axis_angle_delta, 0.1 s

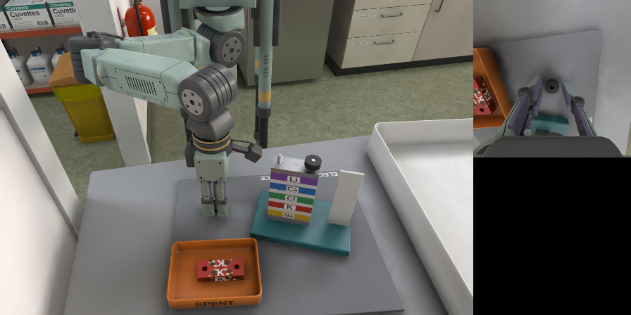R 709 13 38, 0 0 -100, -100 5 0, 38. Base. Camera 1163 66 559, -74 -2 -67, -1 100 -2

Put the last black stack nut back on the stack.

position: 0.0 -0.1 -0.8
base: 0.0 0.0 0.0
